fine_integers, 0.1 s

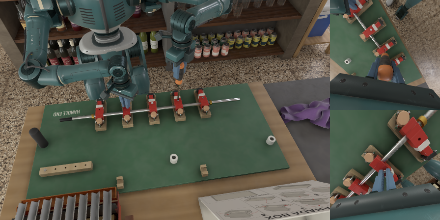R 420 3 890, -1 0 -100, -67 -75 0, 8. L 451 219 1038, 0 0 -100, -55 83 0, 29. Base. Camera 1068 -27 1655, -59 18 -79, 29 96 0
41987,306,89010,-29349,11186,120,795,45112,21902,103846,-9091,30036,-55,2888,0,0,0

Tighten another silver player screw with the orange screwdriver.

42293,368,89010,-25276,18611,113,0,45224,21992,103446,-460,31389,-68,0,4,-2,-1
